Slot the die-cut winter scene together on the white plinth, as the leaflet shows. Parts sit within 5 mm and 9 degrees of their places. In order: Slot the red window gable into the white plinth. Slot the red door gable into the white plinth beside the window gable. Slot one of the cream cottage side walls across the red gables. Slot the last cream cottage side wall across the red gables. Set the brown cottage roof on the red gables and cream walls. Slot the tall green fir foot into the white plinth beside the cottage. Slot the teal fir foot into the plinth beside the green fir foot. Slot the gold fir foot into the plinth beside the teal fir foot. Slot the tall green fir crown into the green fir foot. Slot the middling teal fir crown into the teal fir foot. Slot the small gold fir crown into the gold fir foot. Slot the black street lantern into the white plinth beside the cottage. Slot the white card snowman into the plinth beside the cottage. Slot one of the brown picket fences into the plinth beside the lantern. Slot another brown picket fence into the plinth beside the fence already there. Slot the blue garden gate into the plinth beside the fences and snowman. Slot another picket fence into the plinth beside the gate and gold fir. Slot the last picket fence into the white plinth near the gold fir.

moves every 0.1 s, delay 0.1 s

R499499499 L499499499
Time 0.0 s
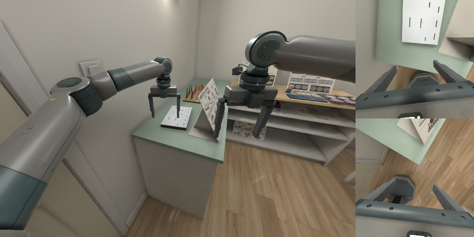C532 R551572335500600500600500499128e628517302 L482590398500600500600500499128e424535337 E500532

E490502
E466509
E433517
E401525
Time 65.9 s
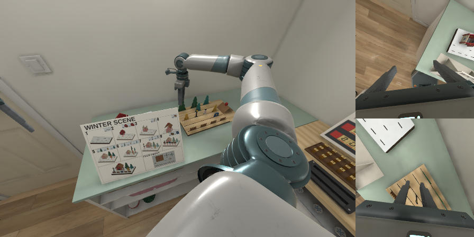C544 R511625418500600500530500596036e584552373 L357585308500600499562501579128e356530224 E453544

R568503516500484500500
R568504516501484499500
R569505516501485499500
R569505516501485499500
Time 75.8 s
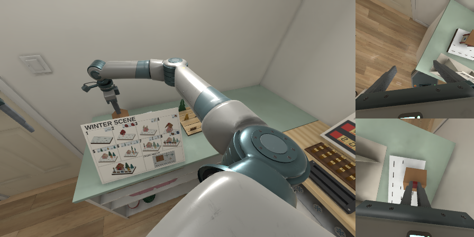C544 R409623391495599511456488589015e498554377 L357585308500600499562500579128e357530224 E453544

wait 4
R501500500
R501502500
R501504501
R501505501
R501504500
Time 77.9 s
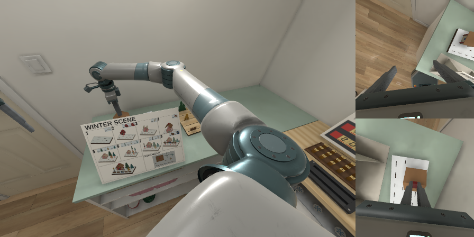C544 R410627391499600502455498589015e495557375 L357585308500600499562501579128e357530224 E453544

R501504501
R501503500
hold
hold
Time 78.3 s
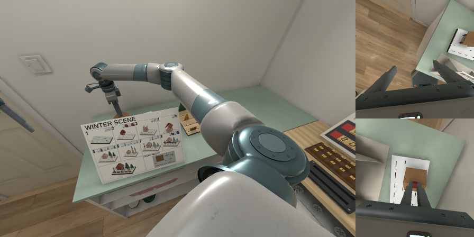C544 R410629391500600500455499590015e494558375 L357585308500600499562501579128e357530224 E453544

hold
hold
R501500500
R501501500
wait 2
R501500499500500500521
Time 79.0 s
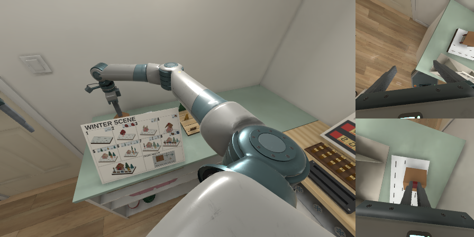C544 R409629391500600500456500590015e494558375 L357585308500600499562500579128e357530224 E453544

R501499499
hold
hold
R501497499
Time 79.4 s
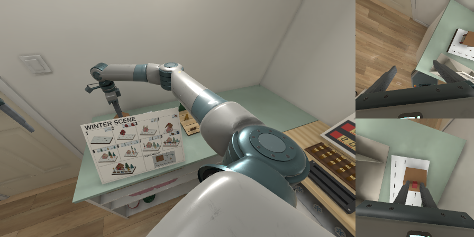C544 R410629391500600500456500590036e494558375 L357585308500600499562501579128e357530224 E453544

R501495499
R501487499
R503477500
R512470503
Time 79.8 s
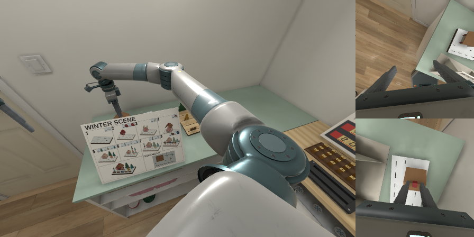C544 R410626391500600500455500590036e494557375 L357585308500600499562501579128e357530224 E453544

R523468508
R539474514500501500500e532487512 Le501501503
R552482520e544491516
R561491524500502499500e552496516 Le501502503
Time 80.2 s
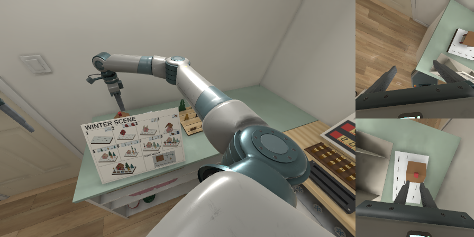C544 R420617396499600501456499590036e505553379 L357585308500600499562500579128e357530224 E453544

R564497525e554501514
R565500525e555503511 Le501506504
R564500524499501500500e555503509
R565501524e554502505
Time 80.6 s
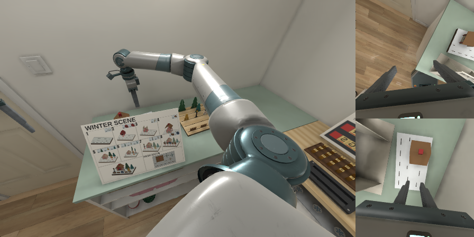C544 R441617404500600501457499590036e524553383 L357585308500600499562500579128e357530224 E453544

R565500524499502500486
R565501525
R564500525500502499500
R564500524
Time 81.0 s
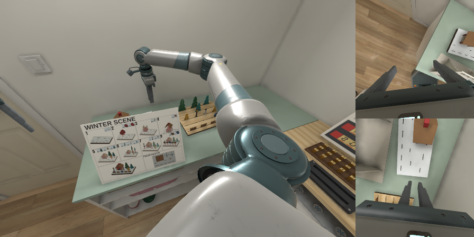C544 R462617413499600500459500591022e543553384 L357584308500600499562501579128e357530224 E453544

R564501524
R565501524500501500500e545501492
R565501524500502500500e543499491
R564501524
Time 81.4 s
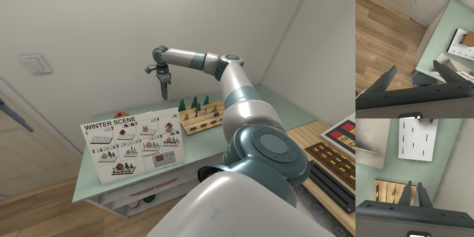C544 R484618421500600500460500592022e560553381 L357585308500600499562501579128e356530224 E453544

R563503524
R558507522
R550511519500501499500
R535515513
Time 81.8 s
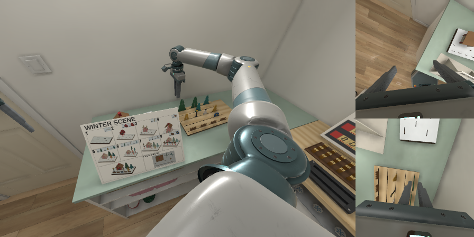C544 R503620429500600500461500592022e572554378 L357585308500600499562501579128e356530224 E453544

R520516507
R510512502
hold
hold
